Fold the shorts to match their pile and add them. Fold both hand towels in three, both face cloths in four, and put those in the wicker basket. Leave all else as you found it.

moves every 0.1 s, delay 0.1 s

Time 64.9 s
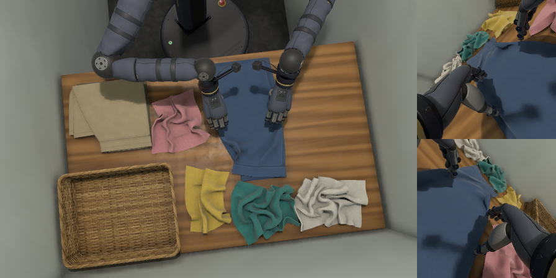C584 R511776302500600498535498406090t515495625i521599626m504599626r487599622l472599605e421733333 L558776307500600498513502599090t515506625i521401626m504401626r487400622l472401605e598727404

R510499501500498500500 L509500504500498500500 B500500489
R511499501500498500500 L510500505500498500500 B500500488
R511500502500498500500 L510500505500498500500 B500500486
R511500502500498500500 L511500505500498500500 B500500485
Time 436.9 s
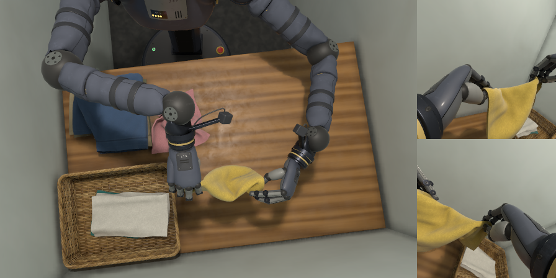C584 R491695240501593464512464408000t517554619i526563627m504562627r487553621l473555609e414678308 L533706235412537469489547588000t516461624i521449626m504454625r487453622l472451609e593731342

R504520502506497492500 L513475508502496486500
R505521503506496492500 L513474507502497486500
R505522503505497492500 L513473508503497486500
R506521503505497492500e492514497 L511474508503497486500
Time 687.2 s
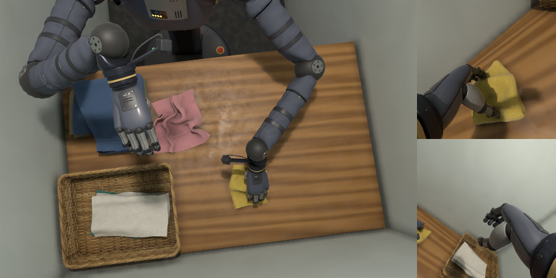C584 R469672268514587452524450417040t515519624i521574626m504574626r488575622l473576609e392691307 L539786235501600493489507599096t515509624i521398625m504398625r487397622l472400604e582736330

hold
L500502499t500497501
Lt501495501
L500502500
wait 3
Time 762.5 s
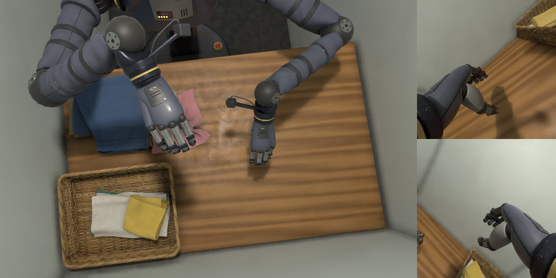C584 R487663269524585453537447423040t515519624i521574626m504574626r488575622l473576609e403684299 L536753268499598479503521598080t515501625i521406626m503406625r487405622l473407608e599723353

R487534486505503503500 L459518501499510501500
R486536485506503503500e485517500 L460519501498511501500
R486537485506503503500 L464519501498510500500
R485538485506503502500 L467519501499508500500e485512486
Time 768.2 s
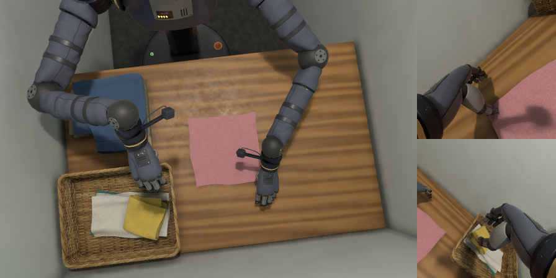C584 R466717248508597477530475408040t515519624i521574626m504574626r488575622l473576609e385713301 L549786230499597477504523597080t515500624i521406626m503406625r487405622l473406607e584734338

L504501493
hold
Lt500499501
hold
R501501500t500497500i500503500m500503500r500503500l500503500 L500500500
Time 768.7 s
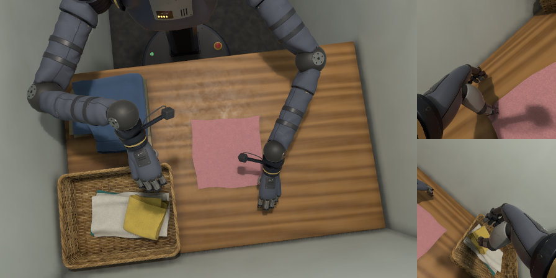C584 R466717248508597477530475408040t515519624i521574626m504574626r488575622l473576609e385713301 L550786228499597476503524597080t515500624i521406626m503406625r487405622l473406607e583734336

R506507502501501501500 L500497500
R512516504502502501500t500497500i500503500m500503500r500503500l500503500 L500492500t499500500
R517526507503502501500t500495500i500504500m500504500r500504500l500505500 L500488499e503492499
R520533510503502501500t500497500r500503500l500503500e512512497 L500487500t500501500
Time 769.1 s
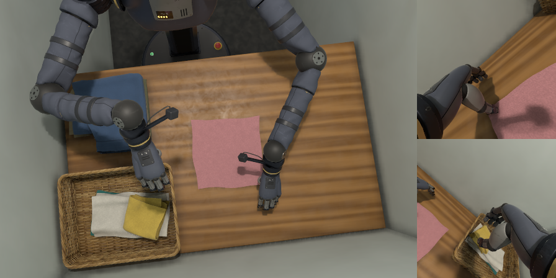C584 R469720248507597478529477407045t515517624i521577626m504577626r488578622l472579610e387714301 L550784228500597476504524597079t515500625i521406626m503406625r487405622l473406607e583733336

R522535512503502501500t500494500i500506500m500506500r500506500l500505500e513512497 L499488504501500500500
R523536512503502501500t500497500i500503500m500503500r500503500l500502500 L499489509502500500500
R522537512503502501500t500494500i500506500m500506500r500506500l501504500 L498491518503501500500
R522537513503502501500t500497500i500503500m500503500r500503500l500503500 L498493528504501500500
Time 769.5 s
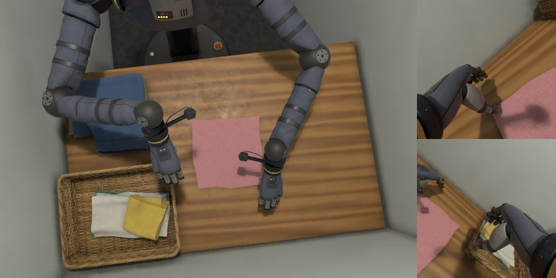C584 R478735253505598482527482405056t515512624i521582626m504582626r487583622l472585610e394719299 L550779229500597477504523597080t515501625i521406626m503406625r487405622l473406607e585730337

R521537513503502500500t500494500i500506500m500506500r500506500l500506499 L497494535504501500500
R520537513503502500500t500496500i500503500m500503500r500503500l500504499 L497494538504502500500
R518539512503502501500t500494500i500506500m500506500r500506500l500505498 L496496539504502500500
R516539510503501501500l500503499e514516502 L496497538504501500500e516492520
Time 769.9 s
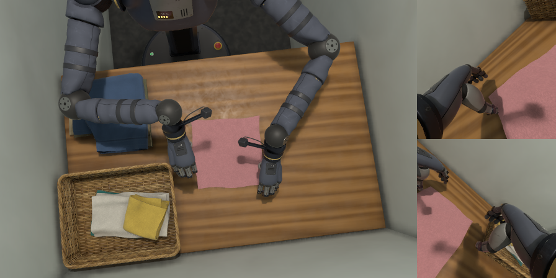C584 R487751259504599487524486404066t515506624i521588626m504588626r487588622l472590609e401728299 L549776243499598482505518598080t515501625i521406626m503406625r487405622l473406607e592728345

R513537508503501501500t500496500m500504500r500504500l500503499e510514503 L497500533504501500500
R509533506502501500500t500497500i500502500m500503500r500503500l500503499 L497503527504501500500
R507532505502501500500 L496507525505501500500
R505532504502501500500t500498500i500502500m500502500r500502500 L496510524505500500500
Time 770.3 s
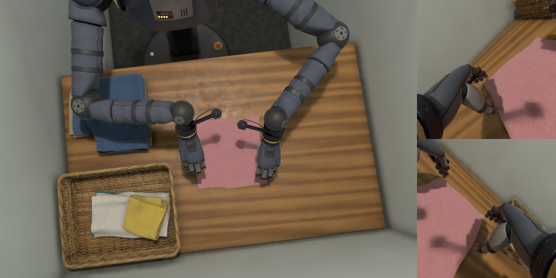C584 R493767262502600491522491403076t515502625i521592626m504592626r487593622l472594607e406735300 L547776258500599487507513599080t515501625i521406626m503406625r487405622l473406607e598726353

R505532504502502501500 L498513520505500500500
R504530503502502501500 L498514515504501500500
R502524501502501500500 L499513509503501500500
R500518500e499505502 L499512503502500500500
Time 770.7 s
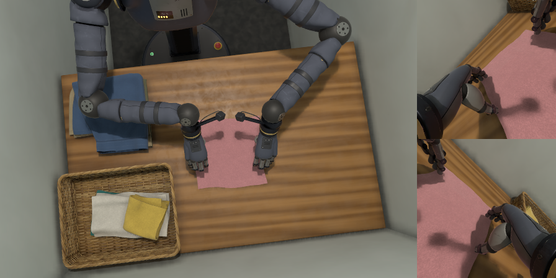C584 R495781264501600494520494402079t514500624i521594626m504594626r487595622l472595607e409742303 L546781266500600494507506600080t515501625i521406626m503406625r487405622l473406607e600726356

R500514500501500500500 L499511500
R500512500 L500511500501500500500
R500508501501500500500 L501510500502500500500
R500504500501500500500 L500508500
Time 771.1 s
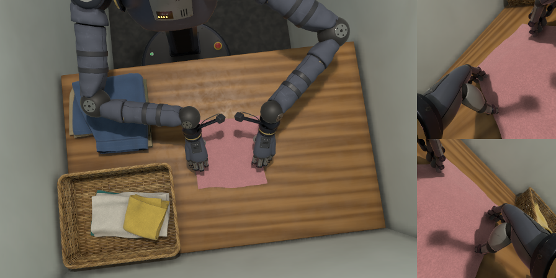C584 R495788264501600496520496402079t514500624i521594626m504594626r487595622l472595607e409744304 L546786267500600496508504600080t515501625i521406626m503406625r487405622l473406607e599728356

Rt501499500 L499505500
Lt500501500r500502500l500501500
Lt501494501i499504501m501502500r500505500l500503501
Rt501499500 Lt501487501i499507501m501504500
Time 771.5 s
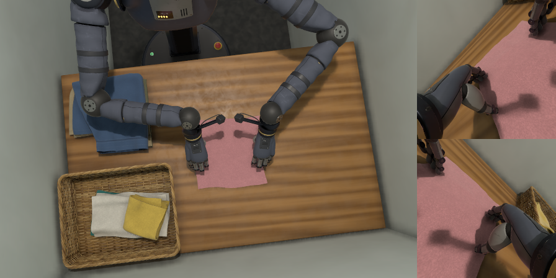C584 R495788264501600497520497402079t514500624i521594626m504594626r487595622l472595607e409744304 L546788267500600497508503600080t514501625i521406626m503406625r487405622l473406607e599729355

Lt501483501i499509501m500505500
R499503500501500501500t502499500m500500499 L500502499501500500500i500506500r500502500
R500503500502500501500 L500503499502500500500t501489500i500504500m500503500r500503500l499499500
Lt501497499i500501499r500503500l499500500
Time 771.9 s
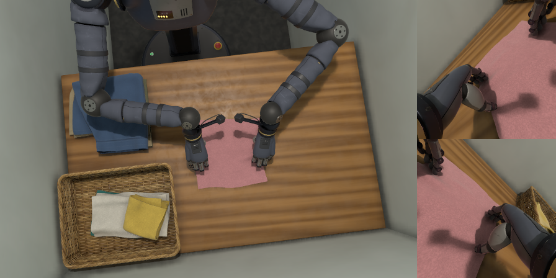C584 R495788264501600498520498402079t515500625i521594626m504594625r487595622l472595607e409744304 L546788268500600498507502600063t514490626i520414627m504410625r487410622l473411609e598729355

Lt501501499i500500499r500504500l499501500
Lt501503499m500502500r500505500l500504500
Rt501499500 Lt501501500i500502500m500505500r500507500l500506500
Rt501502500i500498500m500497501r500498500l500498501 Lt501501500l499503500
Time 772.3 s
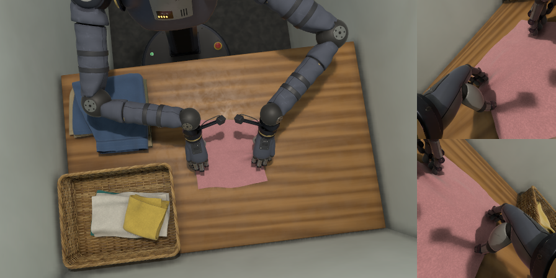C584 R495788264500600499520499402080t515499624i521594626m504595625r487595622l472595607e410744304 L546788267500600499508501600060t515488625i521415626m504412625r487415622l473413609e598729355

Rt500506501r500494500l500496502 Lt500503500i501500500m500502500r500501500l499500500
Rt500513501i500495501m500496501 Lt500505500i500497500m500498500r500495500l500498500
Rt501519500i499492500m500494500l500497501 Lt500507500i500495500m500495500r500491500l501493499
Rt501517500 Lt501504500i500498500m500498500r500495500l501498500
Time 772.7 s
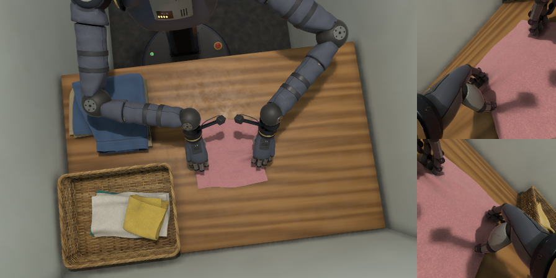C584 R495788264500600499520499402075t515502625i521592626m504593625r487590622l472592608e410744304 L546788267500600499508501600060t514490625i521415626m504415625r487418622l472415609e598729355

Rt501514499i500493500m500495500r500497500l500497501 Lt501503499l501499500
Rt501513498i500491499m500492499r500492500l500493501 Lt501499499i500502499m500503500r500503500l500502500
Rt501512497i500490499m500491499r500491500l500491500 Lt501498500i500501500m500502500r500505500l500503500
Rt501510498i500490499m500490499r500491500l500491500 Lt501489500i500505500m500504500r500506500l499504500
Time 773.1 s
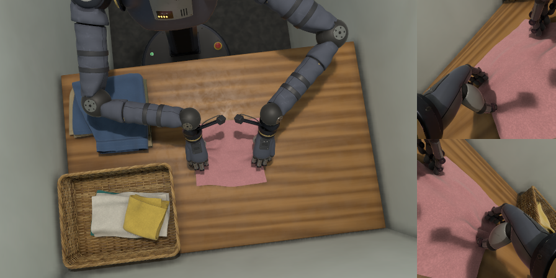C584 R495788264500600499520499402051t515519624i521583626m504586625r487586622l472588609e410744304 L546788267500600499508501600066t514493624i521413626m504413625r487413622l473413609e598729355

Rt500504499m500492500r500491500l500492499 L501502500t501482499i500509500m500506499r500505500l500504500
R499502500t500500501r500493500l500494500 Lt501482499i500509500
Rt499496501i500499500m500498501r500497500l500498500 L501502500499500500500t501484498i500510499m500508499r500505500l500504500
R499502500500500500500t499493501i500501500m500500501r500501500l500501500 Lt501488498i500510499m500509500r500508500l500507500
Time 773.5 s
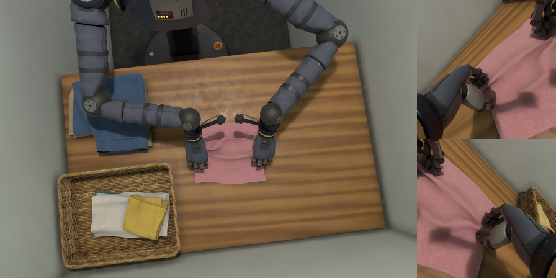C584 R495788264501600499520499402034t516527623i521575625m504576624r487575622l473576609e410744304 L546788267500600499508501600045t515480624i521420625m504418624r487419622l473418609e598729355

Rt499491501i500502500m500501501r500503500l500503500 L500502500t501490498i500509499m500509500r500508500l500508500
Rt499494501i500499500m500499500r500501500l500501500 Lt500493499i500507499m500507500r500508500l500508500
Rt499495501m500499500 Lt500498500m500505500r500506500l500507500
R499502500500500500500t500500501i500497500m500496500r500496500l500496500 Li500503500m500504500r500506500l500506500
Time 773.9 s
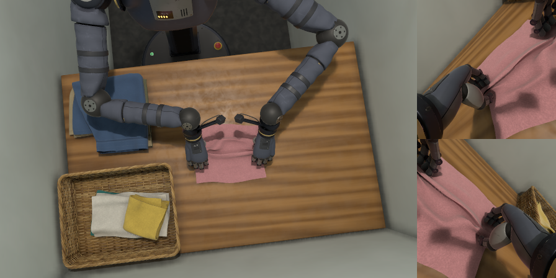C584 R495788264501600498520498402040t515521624i521576625m504576625r487576622l472578609e410744304 L546789267500600498508502600023t516467622i521430624m504428624r487428622l473426609e598729355

Rt500503500i500499500m500500501r500495500l500495500 Lt499503501r500505500
R499503501499500500500t500510499i500496500m500498500 Lt499501501m500502501l500503500
Rt501517496i500492499m500497499r500497500l500497500 L500501500499500500500t500495499i500505499m500504500r500503500l500503500
Rt501517497m500496499r500498500l500498500 Lt500493498i500506499
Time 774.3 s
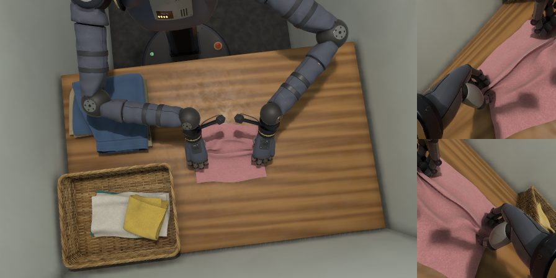C584 R495788264501600498520497402036t515523624i521573625m504574625r487571622l472573609e409744304 L546788267500600498508502600021t516468623i521432625m504432624r487434622l473432609e598729355

Rt501513497i500493499m500495499r500497500l500497500 Lt501491497i500507499m500505499r500503500l500503500
Ri500494499m500495500r500496500l500496500 Lt501492498i499506499m500504499
R500501500499500500500t500505499i500494499m500495500r500496500l500495500 L501501500499500500500m500504499r500503500l500502500
Rt500504499i500494499m500496500r500496500l500496500 Lt500495499i500505499l500502500
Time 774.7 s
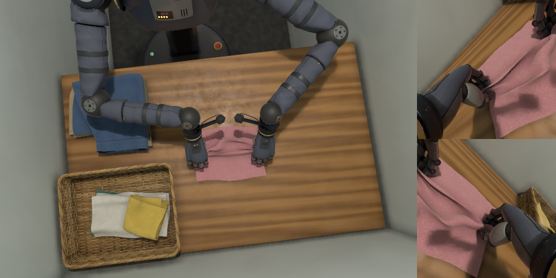C584 R495789264501600497520497402014t517539621i521566624m504569624r487568622l472570609e409744304 L546789267500600497508503600010t516461621i521437624m504436624r487437622l472435609e599729355

R499501501499500500500t500505499m500496500r500497500l500497500 L500500501499500500500t500495499i500505499m500503500r500502500l500502500
R499501501499500500500i500495499r500497500l500497500 L500501500499500500500t500495499m500503500l500502500
Rt500505498m500497499r500497500 L500501500499500500500t500494499i500506499r500502500l500502500
R500501500499500500500t500506498i499495499m500497499l500498500 L500501500499500500500t500494498m500504499l500502500
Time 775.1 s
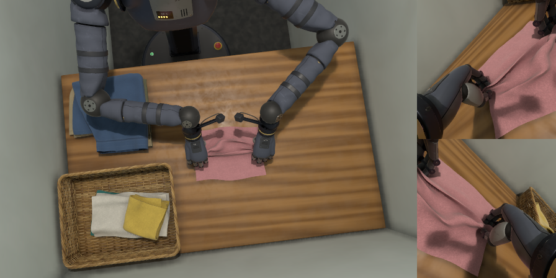C584 R495789264501600495520495402009t517540621i521563624m504565624r487564622l472566609e409745304 L546789267500600495508505600007t516460621i521438624m504438624r487440622l472438609e599729356

Rr500498500l500498500 Lt500493498i500507499m500504499r500502500l500502500
Lm500505499r500502500l500502500
Ri500494499m500498500 Lt500492497i499507498
Rt500506498r500499500 Li499508498r500502500l500502500
Rm500498500l500499500 Lt500491497m500505499
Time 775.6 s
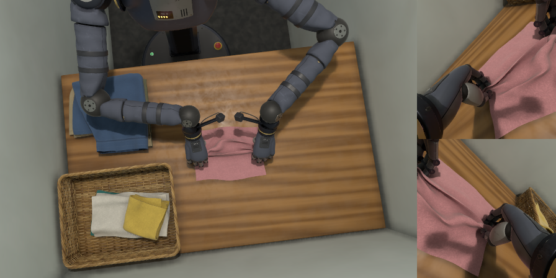C584 R495789264502600494520494402007t517540621i521562624m504563624r487561622l472563609e409745304 L546789267500600494508506600006t516460622i521439625m504440625r487443622l472441609e599730356

Rt500507498m500497500r500498500
Lr500501499
Ri500494498l500499500 Lt500490496i500508497m501505498r500502500l500501500
Rt500508497i500493498m500497499
Rr500499500l500499500 Lr500501500
Lt500490497
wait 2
R499496499499500500500 L501495500499500500500
R499489499498500500500 L501489500498500500500i499509497m500505498
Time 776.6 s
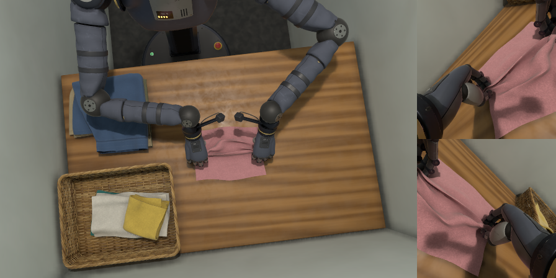C584 R495789264502600494520494402006t517540622i521562624m504562624r487559622l472561609e409745304 L546789267500600494508506600005t516460622i521439625m504440625r487445622l472443609e599730356

R500480497497500499500 L500481497496500500500
R501475495495500499500 L500475495495500500500l500501500
R500473493495500499500 L500473493495500501500
R500474492495500499500e499486494 L500474491495500501500e502490499
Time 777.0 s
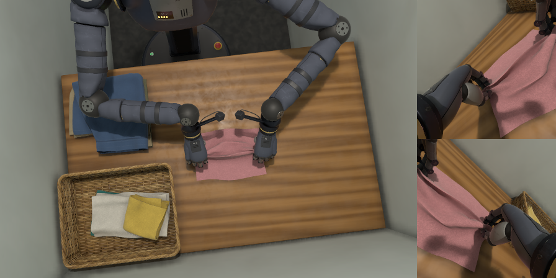C584 R495781263502599489520489403006t517541621i521562625m504561624r487559622l472561609e408742303 L546781266500599489508511599005t516460622i520439625m504440625r487445622l472443609e600728358

R500475489495500499500 L501474489494500500500
R501476488495500499500 L501475488494500500500
R501477486495500499500 L501477486495500501500
R501479484495500499500 L501479484495500501500
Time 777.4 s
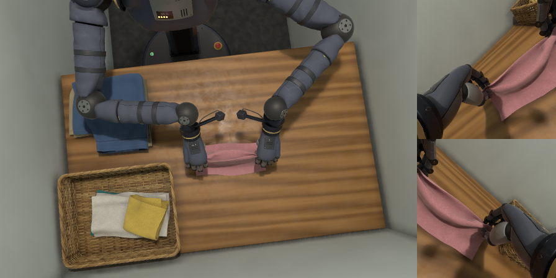C584 R495770258504598482520482404006t517541621i521562625m504561624r487559622l472561609e408737301 L546770261499598481508519598005t516459622i520439625m504440625r487445622l472444609e601724357

R501480481495500499500 L501480482495500500500
R501481481495500499500 L501481480495500500500
R501482480495500498500 L501483479495500500500
R501484479494500498500l500499500e501490497 L502484479494500500500
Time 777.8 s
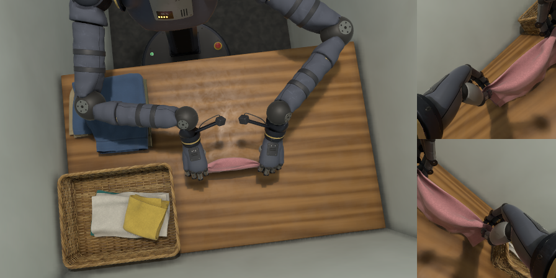C584 R496761250505597475519474405006t516541621i521562625m504561624r487559622l472561609e409733300 L547761253498597474508526596005t516459622i520439625m504440625r487445622l472444609e599723353

R501488477494500499500 L501487478494500501500
R501492476494500499500 L502492476494500501500
R501499475494500499500 L502498474494500500500
R502502475494500499500 L502503475494500500500
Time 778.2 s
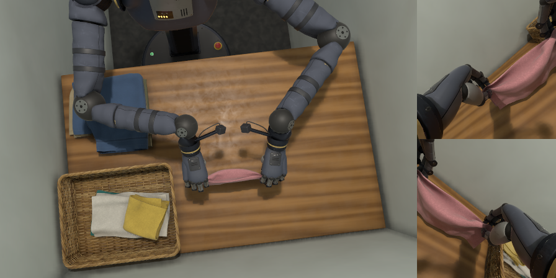C584 R496756240507594467519466408005t516541621i521562625m504561624r487559622l472560609e410730299 L548756243497594467507534594005t516459622i520439625m504440625r487445622l472444609e596723349

R501506480496500499500t500507498 L501506481495500500500
R501507487497500499500 L501507488496500500500
R500505495 L500504494
R500501499t500507498i499492498m500497499r500499500
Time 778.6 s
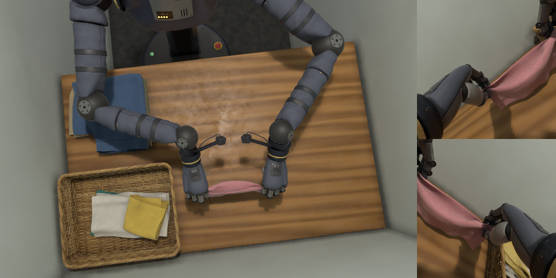C584 R497758231508592461519461410005t516542621i521562625m504561624r487559622l472560609e412731299 L548758234497592460508540591005t516459622i520439625m504440625r487445622l472444609e593726345

R499499500499500500500
hold
Rt500508497i500491497m500496499r500499500l500499500
hold
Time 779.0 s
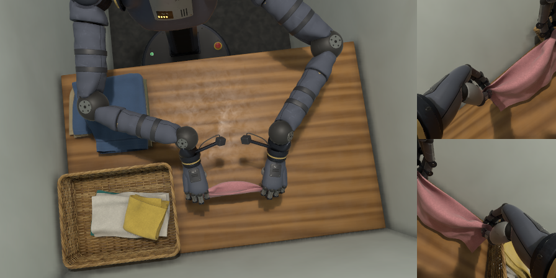C584 R497758231508591460519460410005t516542621i521563625m504561625r487558622l472560609e412732299 L548758234497591460508540591005t516459622i520439625m504440625r487445622l472444609e593726345

hold
hold
Ri499491497
hold
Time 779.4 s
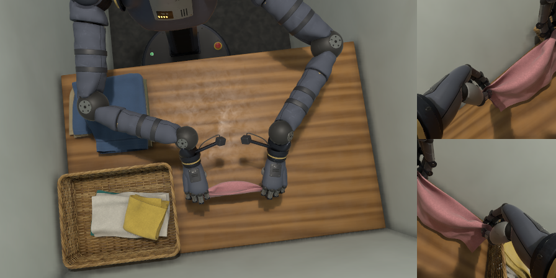C584 R497758231508591460519459410005t516542621i521562625m504561625r487558622l472559609e412732299 L548758234497591460508540591005t516459622i520439625m504440625r487445622l472444609e593727345

hold
hold
hold
Rt501508497
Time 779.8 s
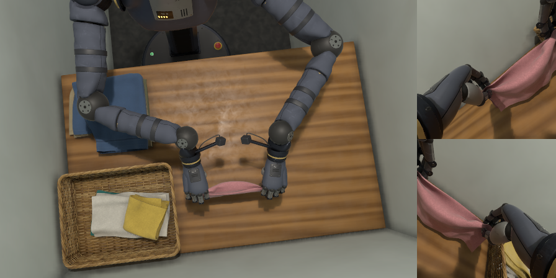C584 R497758231508591460519460410005t516542621i521563625m504561625r487558622l472559609e412732299 L548758234497591460508540591005t516459622i520439625m504440625r487445622l472444609e593727345

hold
hold
hold
hold
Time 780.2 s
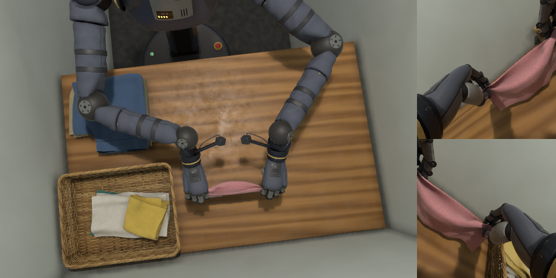C584 R497758231508591460519459410005t516542621i521563625m504561625r487558622l472559609e412732299 L548758234497591460508540591005t516459622i520439625m504440625r487445622l472444609e593727345

hold
hold
hold
hold
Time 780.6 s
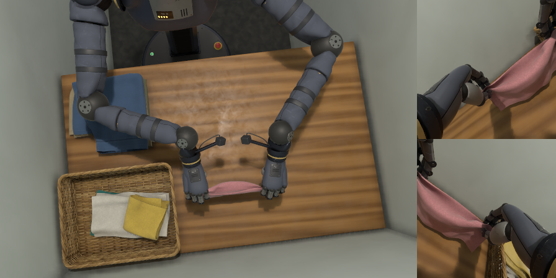C584 R497758231508591460519459410005t516542621i521563625m504561625r487558622l472559609e412732299 L548758234497591460508540591005t516459622i520439625m504440625r487445622l472444609e593727345

hold
R500501501 L500500500
R500504502498500499500 L500504501498500501500
R500509503496500499500 L500509503496500501500e503505506
R499515506494500499500e494511504 L500515507493499500500
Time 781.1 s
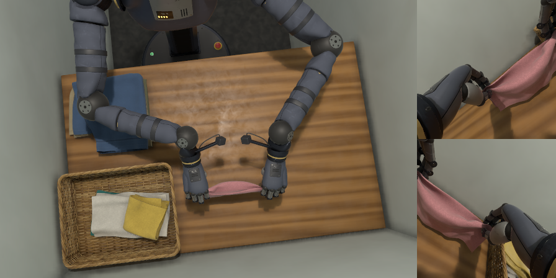C584 R497759231508591459518458411005t516542621i521563625m504561625r487558622l472559609e411732299 L548759234497591459507541591005t516459622i520439625m504440625r487445622l472444609e593727345

R499519510492500498500e493513505 L500518510491500500500
R499519512491500498500e493517507 L500520512491500501500
R499519514492500498500e494518508 L500518513492500501500
R499517515494500498500 L499517515494500500500
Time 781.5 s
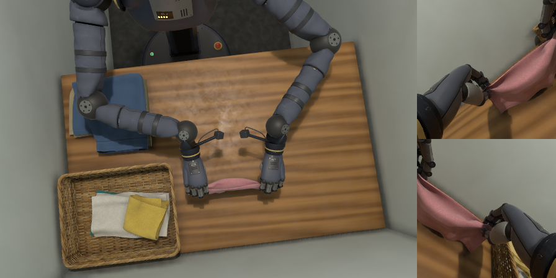C584 R497766234510586450517449416004t516542621i521563625m504561625r487558622l472559609e409738301 L548766237496586449507551586005t516459622i520439625m504440625r487445622l472444609e595734351

R499516516496500499500 L499516516495500500500
R499515517496500499500 L499515517496500500500
R499514518496500499500 L499514518496500501500
R499513518497500500500 L498513518496500501500
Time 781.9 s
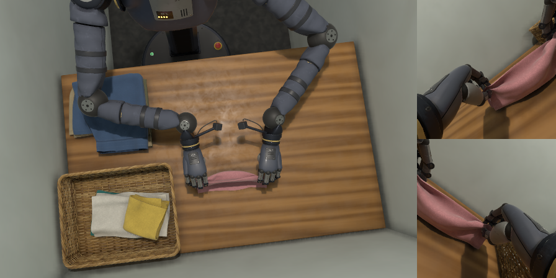C584 R496773241512582443516442420004t516543621i521563625m504561625r487558622l472559609e407745305 L548773244496582442506558581005t516459622i520439625m504440625r487445622l472444609e595741359

R498513518497500500500 L499513518497500500500
R498513518496500499500 L499513518497500500500
R498513518496500499500e497509506 L498513518496500500500
R499512518497500499500 L498512519496500500500
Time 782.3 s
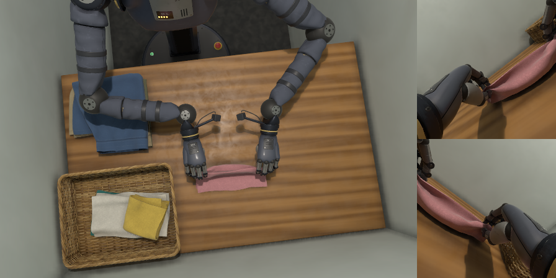C584 R496778248513578439516438423004t516543621i521563625m504561625r487558622l472559609e405750308 L547778251495579438506562578005t516459622i520439625m504440625r487445622l472444609e596747367

R499511518497500499500 L499511518496500500500
R499509516497500500500 L500509515497500500500
R499506511497500500500 L499506511498500501500
R500503505 L499503506e501501505
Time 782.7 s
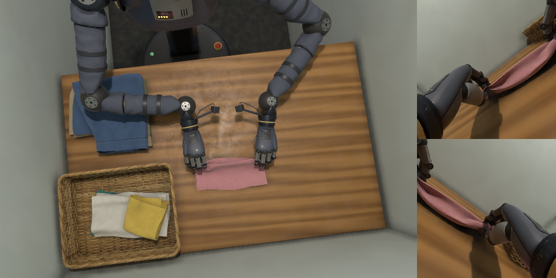C584 R495783256514575436515434426004t516543621i521563625m504561625r487558622l472559609e404754311 L547783259495575434506566575005t516459622i520439625m504440625r487445622l472444609e595752375

R500501502
hold
hold
L500500500
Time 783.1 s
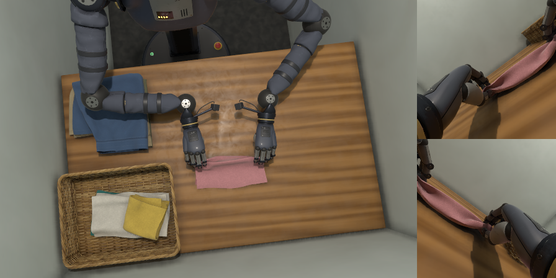C584 R495784257514574435515433427004t516543621i521563625m504561625r487558622l472559609e404755312 L546784260495575434505567574005t516459622i520439625m504440625r487445622l472444609e595752377

R500500500
R500500501t500502500i500493498m501498499r500501500l500502500 L500500501t500495498i500506498m500503498r500498500l500497500
R500500502t499492502i500499499m500502499r500505500l500506500 L500500502t499505501i500501500m500499499r500493500l500493500
R500500503t499485503i500503500m500505500r500509499l500508500 L500500503t499513502i501495500m500494500r500491500l500491500
R499500503i500503500m500504500r500507499l501507500 L500500503i500496500m500496500r500492500l500492500
R499500503t499485502i500507501m500506501r500508500l501508500 L500500503t499515501i500491500m500492500r500491500l500491500
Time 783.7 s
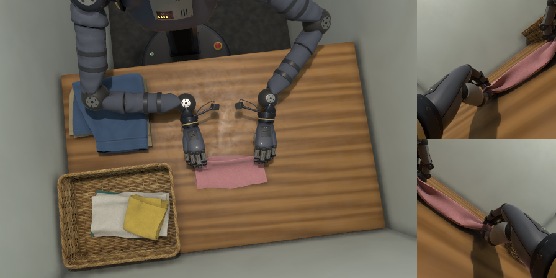C584 R495784258514574434515433427012t515536623i521563625m504563625r487562622l472564609e404756312 L547784261495575434505567574011t515464623i521438625m504438625r487440622l472438609e595752377

R500500503t500493500i500504500r500504500l500505500 L500499503t500506501i500496500m500497500r500495500l500495500
R500500503t500494500i500506500m500506500r500506500l500506500 L500499503t500507500i500494500m500493500r500493500l500493500
R500500503t500499500i500502500m500503500r500503500l500502500 L500500503t500502500i500497500m500497500
R499500503t500496500i500505500m500505500r500505500l500505500 L499500503t500505500i500495500m500494500r500494500l501494500
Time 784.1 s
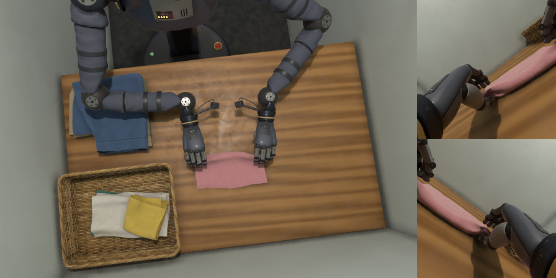C584 R495784259514574434515433427031t515524624i521569625m504569625r487569621l472572609e404756312 L547784262495575434506567574030t515476624i521431625m504432625r487431622l472430609e596752378

R499500503r500504500l500504500 L499500503t500503500
R500500503 L500500503
R500500503 L500500503l500499500
hold
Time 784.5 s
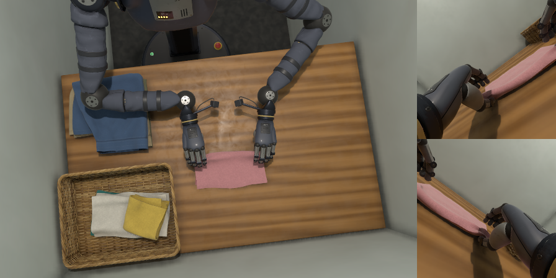C584 R495784260514574434515433427039t515520624i521574625m504574625r487575621l473576609e404756312 L546784263495575434506567574039t515480624i521426625m504426625r487426622l473424609e596752379

hold
hold
R500499504e500498499 L500499504
R499499509e500499500 L499499509
R499499514e499502502 L499499514
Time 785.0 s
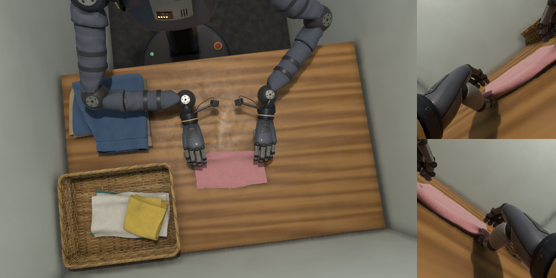C584 R495784261514574435515433427039t515520624i521574625m504574625r487575621l473577609e404756312 L546784264495575434506567574040t515480624i521426625m504426625r487425622l473424609e596752380

R498500517e499504503 L499499517
R499499519 L499499518
R499499519 L498500519
R499499519 L498499519
